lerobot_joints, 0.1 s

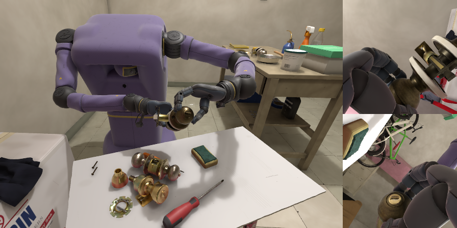R joints 79 -6 -87 85 -37 -28 -1, 586 261 152, 91 41 1, -41 91 5, 40, tips 18 12 106, 26 67 107, 7 67 106. L joints 83 72 -60 94 -14 44 51, 675 305 236, 69 -51 -51, 18 81 -56, 40, tips 16 -13 105, 26 -68 107, 7 -68 107. Torso joints 27. Camera 1088 278 461, -87 -3 -48, -4 100 1
{"right_j1.pos": 79.1, "right_j2.pos": -6.5, "right_j3.pos": -87.0, "right_j4.pos": 84.8, "right_j5.pos": -36.8, "right_j6.pos": -28.1, "right_j7.pos": -0.6, "right_grip.pos": 48, "right_thumb_x.pos": 17.9, "right_thumb_y.pos": 11.8, "right_thumb_z.pos": 105.6, "right_index_x.pos": 26.3, "right_index_y.pos": 67.0, "right_index_z.pos": 106.5, "right_middle_x.pos": 7.2, "right_middle_y.pos": 67.0, "right_middle_z.pos": 106.5, "left_j1.pos": 82.9, "left_j2.pos": 72.2, "left_j3.pos": -59.9, "left_j4.pos": 93.7, "left_j5.pos": -14.1, "left_j6.pos": 44.5, "left_j7.pos": 51.1, "left_grip.pos": 48, "left_thumb_x.pos": 16.4, "left_thumb_y.pos": -12.6, "left_thumb_z.pos": 105.5, "left_index_x.pos": 26.3, "left_index_y.pos": -67.7, "left_index_z.pos": 106.6, "left_middle_x.pos": 7.2, "left_middle_y.pos": -67.8, "left_middle_z.pos": 106.6, "t1.pos": 26.9}

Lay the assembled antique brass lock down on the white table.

{"right_j1.pos": 79.5, "right_j2.pos": -6.8, "right_j3.pos": -87.6, "right_j4.pos": 86.5, "right_j5.pos": -29.9, "right_j6.pos": -31.0, "right_j7.pos": -0.6, "right_grip.pos": 29, "right_thumb_x.pos": 22.7, "right_thumb_y.pos": 57.9, "right_thumb_z.pos": 85.6, "right_index_x.pos": 26.3, "right_index_y.pos": 35.1, "right_index_z.pos": 92.4, "right_middle_x.pos": 7.2, "right_middle_y.pos": 48.1, "right_middle_z.pos": 101.4, "left_j1.pos": 84.4, "left_j2.pos": 71.6, "left_j3.pos": -63.2, "left_j4.pos": 92.5, "left_j5.pos": -17.1, "left_j6.pos": 46.1, "left_j7.pos": 57.8, "left_grip.pos": 30, "left_thumb_x.pos": 22.0, "left_thumb_y.pos": -58.0, "left_thumb_z.pos": 85.6, "left_index_x.pos": 26.3, "left_index_y.pos": -34.7, "left_index_z.pos": 91.6, "left_middle_x.pos": 7.2, "left_middle_y.pos": -47.8, "left_middle_z.pos": 100.6, "t1.pos": 27.0}
